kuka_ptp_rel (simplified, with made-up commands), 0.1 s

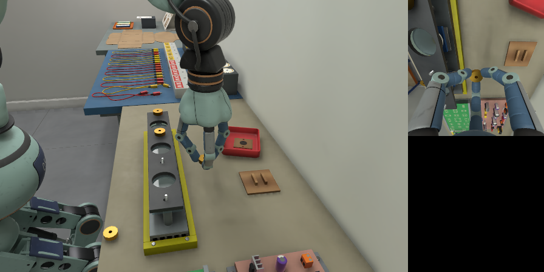R joints 44 28 96 10 49 -2, 354 -361 95, 1 0 -100, 66 -75 1, 19, tips 0 -17 146, 16 9 146, -14 8 146. Torso joints 197. Base. Camera 142 -744 414, 41 75 -52, 88 -47 1

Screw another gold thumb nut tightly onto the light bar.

PTP_REL {A1 0.93, A2 -2.78, A3 2.76, A4 0.20, A5 0.27, A6 -4.75}
GRIP(4.2)
